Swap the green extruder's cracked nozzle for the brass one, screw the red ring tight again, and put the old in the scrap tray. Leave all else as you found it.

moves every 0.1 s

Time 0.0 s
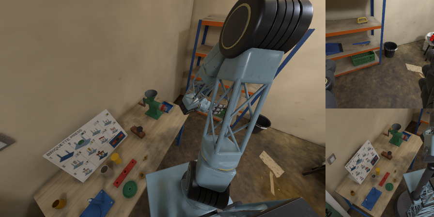C546 R595642404580534550553500415152t500408676i530590678m500590678r470590678e553515323

hold
R496502501502500504500t500503500i500497500m500497500r500497500
R490506502504500510500t500507500i500493500m500493500r500493500
R485509504507501518500t500510500i500490500m500490500r500490500
R484511505510502525500t500511500i500489500m500489500r500489500
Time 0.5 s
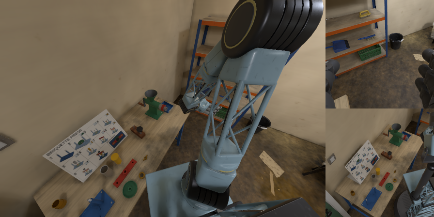C546 R590646405574543552550516415142t500416677i530581679m500581679r470581679e553513320

R484511505511503530500t500509499i500489499m500489499r500489499
R486510504511503531500t500508499i500489499m500489499r500489499
R486509505509504532500t500506499i500490499m500490499r500490499
R487510505508506532500t500506500i500490500m500490500r500490500
R488510506506507532500t500507500i500489500m500489500r500489500
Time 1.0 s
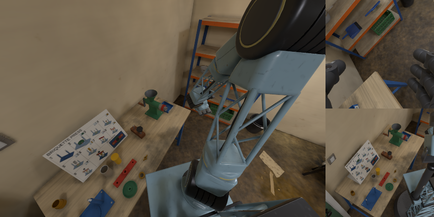C546 R582652408548567556522553418116t500426676i530565678m500565678r470565678e554509307

R489510505505508532500t500508500i500488501m500488501r500488501
R489509506504509532500t500509500i500488500m500488500r500488500
R489510505503509532500t500510500i500489500m500489500r500489500
R489511506501509532500t500510500i500495500m500495500r500495500
R490511505499510532500t500510500i500495500m500495500r500495500
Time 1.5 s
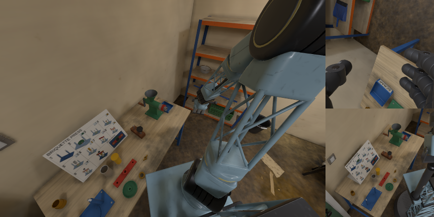C546 R575657411514582555476557421090t500438676i530551678m500551678r470551678e558508303

R489510506498511532500t500510500
R488510506496511531500t500499500i500499500m500499500r500499500
R488511507495511531500t500505500i500496500m500496500r500496500
R487512507494511531500t500501500i500499500m500499500r500499500
R488513506493512530500t500504500
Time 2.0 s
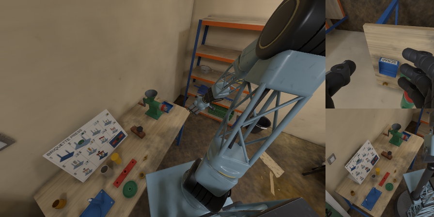C546 R568663414479585549435525428080t500444676i530548678m500548678r470548678e568512311

R488513506491512530500t500504500i500501500m500501500r500501500
R486513507490512529500t500505500
R486513506489512529500t500506500i500497500m500497500r500497500
R485514505488513528500t500512499i500494500m500494500r500494500
R484514505487513528500t500501500i500501500m500501500r500501500
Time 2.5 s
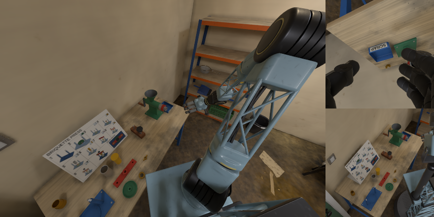C546 R559669417448574542420474446069t500453676i530545678m500545678r470545678e580521325

R483514504486513527500
R484513503486514526500i500504500m500504500r500504500
R483512502486515526500e527525521
R482512501486515525500e528525519
R482511499485515525500e526525517
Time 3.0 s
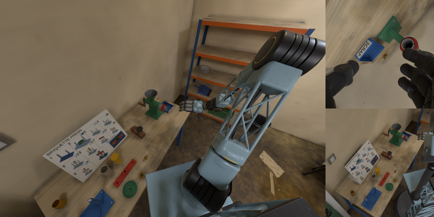C546 R550675418428555541433429479075t500450676i530548678m500548678r470548678e593533337

R480510498485516525500e524525516
R481510497485516525500e524526515
R481509495486515525500e525527514
R481508494486513525500e527530513
R481508494486512526500
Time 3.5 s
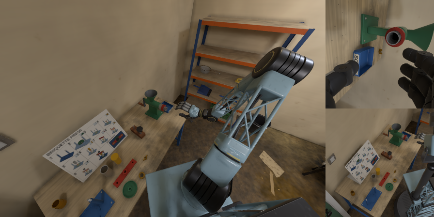C546 R540679417420533550471405516075t500450676i530548678m500548678r470548678e606547345

R479508494485510528500
R479508495485508528500
R478506496486505527500
R477505497488503525500
R477505500491501521500
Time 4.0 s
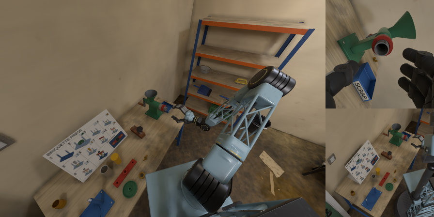C546 R528682415416506554519411541075t500450676i530548678m500548678r470548678e618568354

R478503504494499514500
R485501504497499507500
R493500502
R499500500500500501500
hold
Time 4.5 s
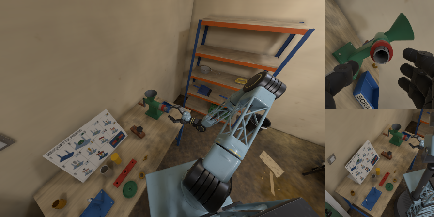C546 R523683416415500553528415545075t500450676i530548678m500548678r470548678e619576358

hold
R496499502t500501500i500499500m500499500r500499500
R490498506e498501503
R483498510
R478497513500501500500
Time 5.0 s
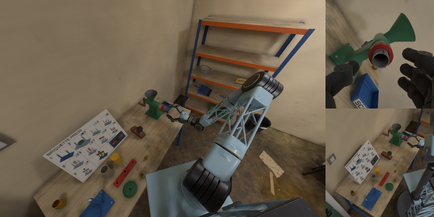C546 R518682419415500553528415544074t500450676i530548678m500548678r470548678e618577360

R474497516
R472497517
R477498514
R483499510
R491500505
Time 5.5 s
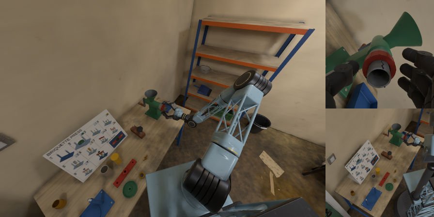C546 R507681426415500553528415544074t500450676i530548678m500548678r470548678e611579366

hold
R500499500
hold
hold
Rt500504500i500496500m500496500r500496500
Rt500507500i500493500m500493500r500493500
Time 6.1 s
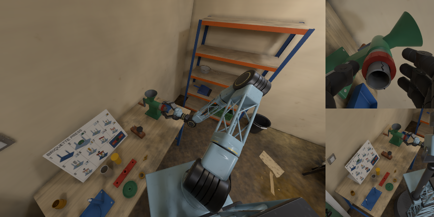C546 R507681426416500554528415544071t500451676i530546678m500546678r470546678e611579366

Rt500510500i500490500m500490500r500490500
Rt500512500i500488500m500488500r500488500
Rt500512500i500488500m500488500r500488500
R500500500t500500499i500488500m500488500r500488500
Ri500488500m500500499r500488500
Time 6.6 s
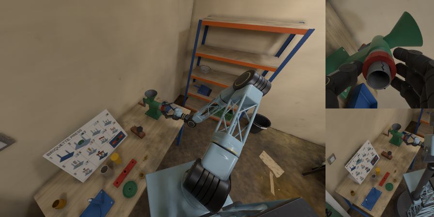C546 R507681426416500554528415544056t500458677i530530678m500537679r470530678e611579366

Ri500488500m500501499r500488500
Rt500507498i500499499m500496498r500499499
Rt500517497i500498498m500490498r500499498
Rt500525494i500496497m500485497r500495497
Rt500525494i500493497m500484497r500492497
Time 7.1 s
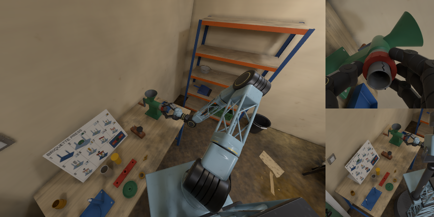C546 R507681426416500553528415544054t500461675i530523676m500538678r470525677e611579366

Rm500483497r500491497
Rt500524494m500482497
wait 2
R501499500505501496500
R501499500511501492500
R500499500518500488500
R500499500524500485500
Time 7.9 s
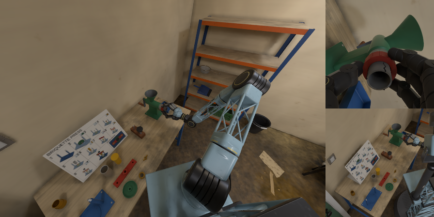C546 R507681426416500554520407531053t500461676i530522676m500537678r470524677e610578367

R500499499530500481500
R500499499535500478500
R500499499537500476500
R500500499537500476500e491494503
R500500499537500476500
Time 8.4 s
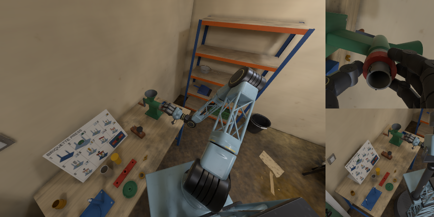C546 R507682426416500554482406472053t500461676i530522676m500537678r470524677e605576369

R500500499537500476500
R500500499537500476500
R500500499537500476500
R500500499535500477500
R500500498531500479500
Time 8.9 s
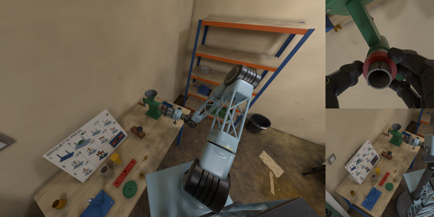C546 R507682426415500553452457424053t500461676i530522676m500537678r470524677e598573371

R500500498522501486500
R499500498510501493500
hold
hold
R500500500500500500500
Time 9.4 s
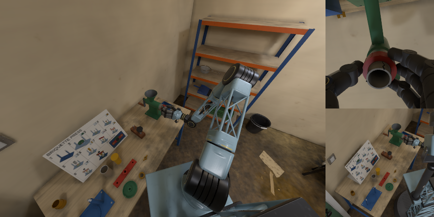C546 R507682426416500554447480417053t500461676i530522676m500537678r470524677e596572372

hold
hold
hold
R500500500500500500500
hold
hold
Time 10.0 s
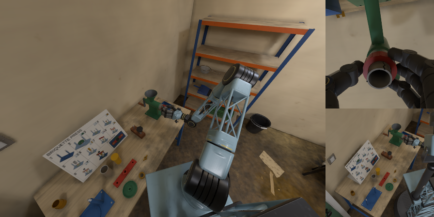C546 R507682426415500553448481417053t500461676i530522676m500538678r470524677e596573372

hold
R499500499509501494500t500521494i500497499m500483496r500494498
R499501498519501487500t500510498i500499500m500492499r500497499
R499501498528501482500t500499500i500501500m500500501r500501500
R500501499532500480500m500501500
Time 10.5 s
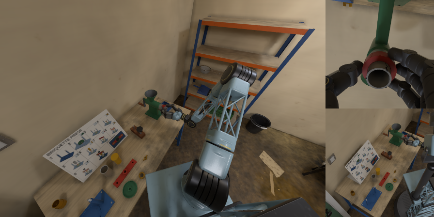C546 R507682426416500554447515417056t500459676i530522676m500538679r470525677e594572373

R500501500534500478500i500501500m500501500r500501500
R500500500535500478500t500501500i500502500m500501500r500501500
R500500500535500478500t500499500i500503500m500502500r500502500
R500500500534500478500t500496500i500508501m500506500r500508501
R500499500531500480500t500492499i500515501m500508499r500517500
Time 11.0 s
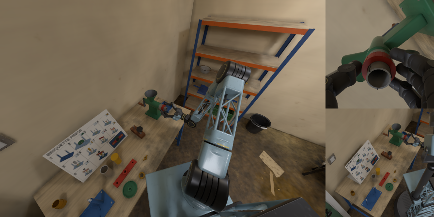C546 R507682426416500554466578447062t500456676i530527676m500542679r470530677e587570375

R500500500528500483500t500488500i500519502m500509500r500519501e494499502
R500500501523500486500t500492499i500516501m500505499r500514500
R501500501516500490500t500498500m500501500
R500499500503500498500t500502500r500502500
R500500499489500507500t500504500i500502500
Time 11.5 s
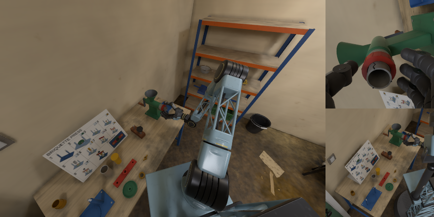C546 R507682427416500554480593468075t500449676i530545678m500547678r470546678e585569375

R500500499478501514500m500499500
R500499499472501518500
R499499500468500521500
R500499500465500523500
R500500500464500523500
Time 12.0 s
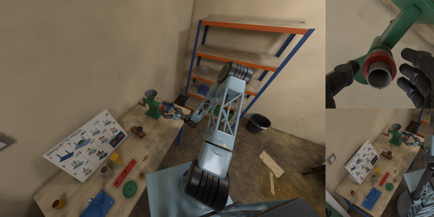C546 R507681426416500554453550427072t500451676i530545678m500547678r470546678e589570374

R500499500464500523500e515503495
R500499500464500523500
R501500500463500523500
R500500500463500523500
R500500500464500523500
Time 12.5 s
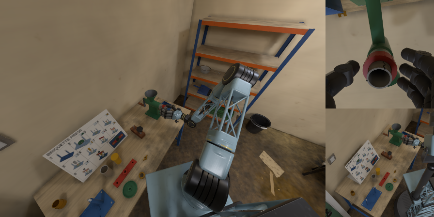C546 R507681427416500554447474419072t500451676i530545678m500547678r470546678e596572372

R500500500464500523500
R500500500464500523500
R500500500464500523500
R501500499464500523500
R500499500464500524500e514506495
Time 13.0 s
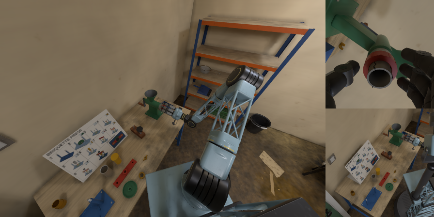C546 R507682426416500554472414458072t500451676i530545678m500547678r470546678e601574370

R500499500464500524500
R500500500464500523500
R500500500464499523500
R500500500464499523500
R500500500463500523500
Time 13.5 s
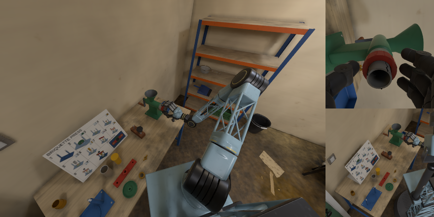C546 R507682426416500554513403521072t500451676i530545678m500547678r470546678e607577368

R500500500463500523500
R500499500464500523500e513507495
R500500500464500523500
R501500500464500523500
R500500499464500523500
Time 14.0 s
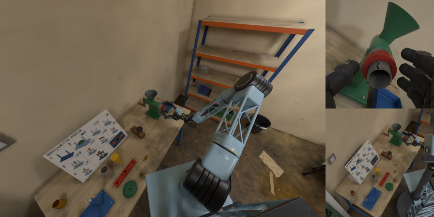C546 R507682427416500554546449573072t500451676i530545678m500547678r470546678e613580365

R500500500464500523500
R500499500464500523500
R500499500464500523500
R500500500463500523500e511508494
R501500500463501523500
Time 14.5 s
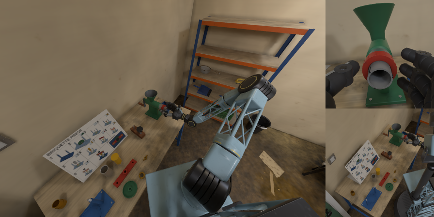C546 R507682427416500554552525582072t500451676i530545678m500547678r470546678e618583363

R500500500464501523500
R499500499464500523500
R500500500464500524500
R501499500465500522500
R500500500468500520500
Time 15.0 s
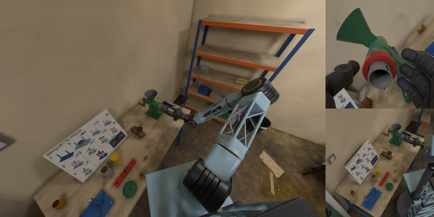C546 R507681426416500554528585544072t500451676i530545678m500547678r470546678e622586361

R500500500477500515500
R500500500489500507500
hold
R499499500500500500500
R500500500
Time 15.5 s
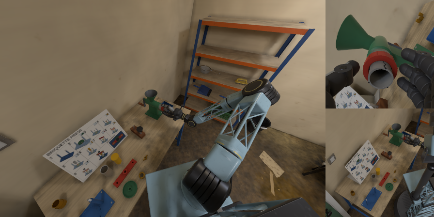C546 R507681426416500554519593530072t500451676i530545678m500547678r470546678e624587360

R501500500495500504500t500504500i500497500m500496500r500497500
R500500500485500510500t500507500i500493500m500493500r500493500
R500500500479500513500t500510500i500490500m500490500r500490500
R500500500481500512500t500503500i500500501m500499500r500499500
R500500500491500506500t500506499i500497500m500497499r500497500
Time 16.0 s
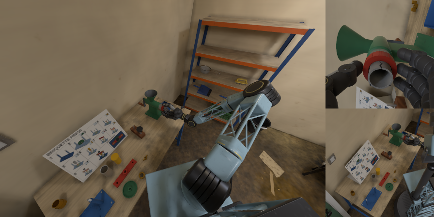C546 R507681427416500554503600505059t500458676i530540678m500540678r470539678e625588359

R500500500504500497500t500513497i500494499m500493498r500494499
R500500500515500490500t500523494i500487497m500487497r500488498
R500500499523500485500t500523494i500488498m500487498r500488498e498498501
R500501499529500481500t500522495i500491499m500485498r500490499
R501502499534500478500t500520496m500484498r500495500
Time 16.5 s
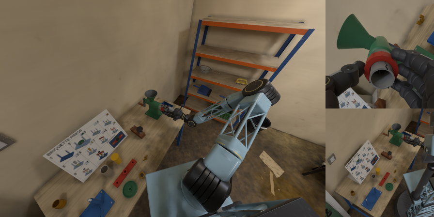C546 R507681426416500554525589539053t500463675i530527676m500540678r470529676e624587360

R501502500537500477500t500515497i500499500m500485498r500499500
R501502500537500477500t500513497i500502500m500488498r500501500
R501502501537500476500t500509498i500504501m500490499r500502500
R501502501537500476500t500507499i500505501m500491499r500503501
R501502501537500476500t500507499m500490499
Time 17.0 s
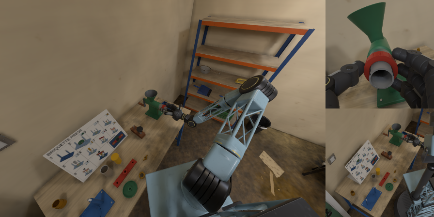C546 R507681426416500554551530580054t500462676i530530677m500540678r470531677e619583362

R501502501537500476500t500507499m500491499
R501501501538500476500
R501501501538500476500
R501501501537500477500
R501501501537500477500
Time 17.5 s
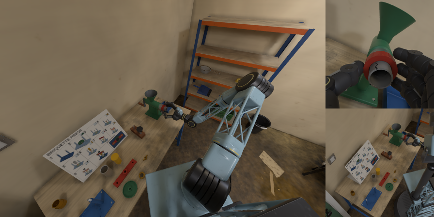C546 R507682426415500553547454575055t500461676i530531677m500539679r470532678e614580365

R501501501537500476500
R501500501537501476500
R501500501537501476500e493496503
R501500501537500476500
R501500501537500476500
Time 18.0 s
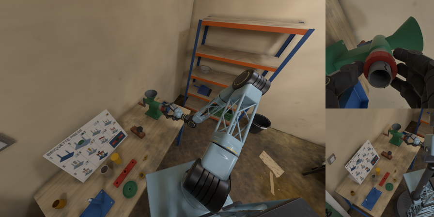C546 R507682426416500554516404525055t500461676i530531677m500539679r470532678e610578367

R500500501538500476500
R501500501538500476500
R501500501537500476500
R500499501537500477500
R500499501537500477500
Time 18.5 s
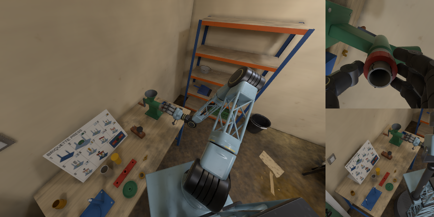C546 R507682426416500554475412460055t500461676i530531677m500539679r470532678e604575369

R500499500537500476500
R500499500536500476500e491495502
R500499500536500477500
R500499500537500477500
R500499500537500476500
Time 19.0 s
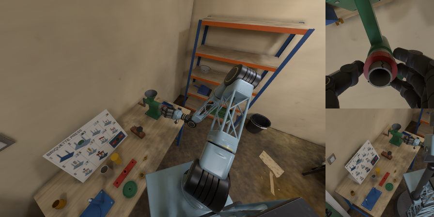C546 R508682426416500554449472419055t500461676i530531677m500539679r470532678e599573371

R500499499537500477500
R500500499536500477500
R499500499536501477500
R499500499537501477500
R499500499536500477500
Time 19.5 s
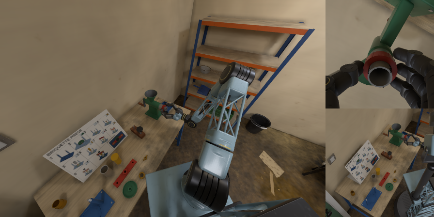C546 R508682426416500554452548426055t500461676i530531677m500539679r470532678e592571373

R500500499533500478500
R499500499529500481500
R499501499518500489500
hold
hold
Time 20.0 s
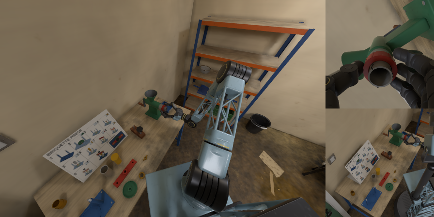C546 R508682426416500554467579448055t500461676i530531677m500539679r470532678e588570374

hold
R499501499510500494500t500505499m500496499e500501500
R499501499520500487500t500501500m500500501
R499501499522500486500t500499500m500501500
R499501499516500490500i500501500r500501500
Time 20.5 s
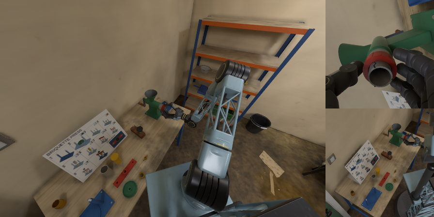C546 R508681426416500554480593470057t500459676i530531677m500540679r470532678e586569375

R499501499503500498500t500499500i500502500m500501500r500502500
R500501499489500506500t500499500i500503500m500502500r500503500
R500500499478500514500t500496500i500506500m500505500r500506500
R500500500472500518500t500492499i500511500m500508499r500512500
R500500500467500521500t500490499i500511500r500511500
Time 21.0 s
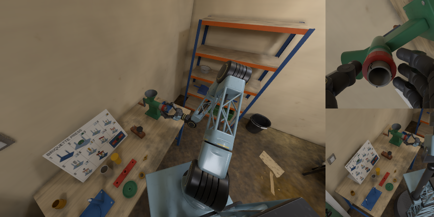C546 R507681426416500554464575445068t500454676i530539677m500545678r470540678e588570374

R500500500465500522500t500494500i500509501m500503500e514503496
R500500500464500523500t500499500r500504500
R501500500464500523500m500499500
R500500500464500523500
R500499500464500523500
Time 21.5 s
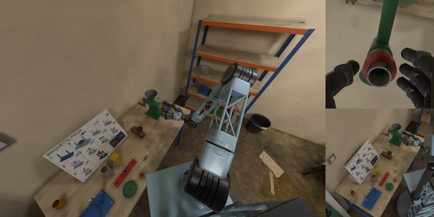C546 R508682426416500554446507416073t500451676i530546678m500547678r470545678e595572372

R500500500464500523500
R500500500464500523500
R500500500463500523500e513504495
R500500500463500523500
R501499500464500523500
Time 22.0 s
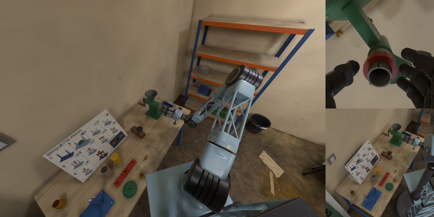C546 R507682426416500554459434437072t500451676i530546678m500547678r470545678e601574370

R500499500464500523500
R500500500464500523500
R500500500464500523500
R500500500464500523500
R500500500464500523500
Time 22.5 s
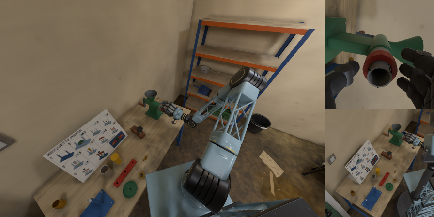C546 R508682426416500554496400494072t500451676i530546678m500547678r470545678e606576368

R500500499464500524500e513507495
R500500500464500524500
R501500500464500523500
R500499500464500523500
R499500500464500523500
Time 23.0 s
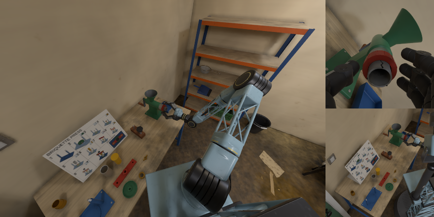C546 R508682426416500554535424555072t500451676i530546678m500547678r470545678e611578366

R500500500464500523500
R500500500464500523500e512507495
R500499499464500523500
R501500500464500523500
R500500500464500524500
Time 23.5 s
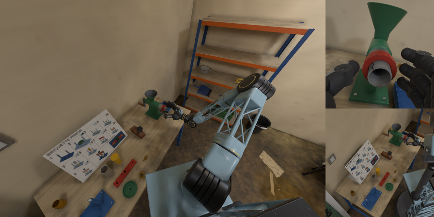C546 R507682426416500554554492584072t500451676i530546678m500547678r470545678e616582364

R500500500463500524500
R501500500463500523500
R500499500464500523500
R499500500464500523500
R500500500464500523500
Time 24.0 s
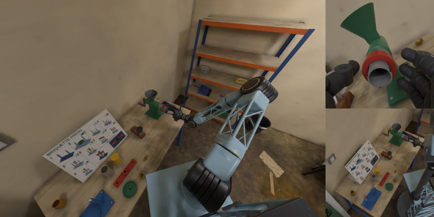C546 R508682426416500554541565564072t500451676i530546678m500547678r470545678e621585362

R500499500466500522500
R500499500469500520500e510507494
R500500500477500515500
R501500500489500507500
R500500500497500502500
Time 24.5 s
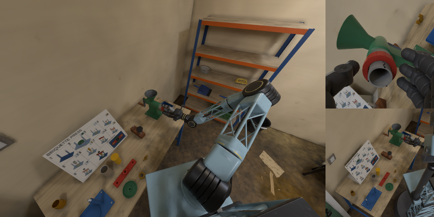C546 R508682426416500554520593532072t500451676i530546678m500547678r470545678e624587360

hold
hold
R500500500490500506500t500504500i500496500m500496500r500497500
R499500500480500512500t500507500i500493500m500493500r500493500
R499500500479500513500t500510500i500490500m500490500r500490500
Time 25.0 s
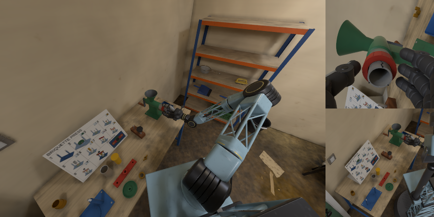C546 R507682426416500554509598515065t500455676i530542678m500542678r470542678e625588359

R500500500485500510500t500503500i500499500m500499500r500500501
R500500499497500502500t500507499i500497499m500497499r500497500
R501500499509500494500t500515497i500493499m500492499r500493499
R500500500520500487500t500523494i500487498m500487498r500487498
R500500500527500483500t500523494i500488498m500487498r500488498
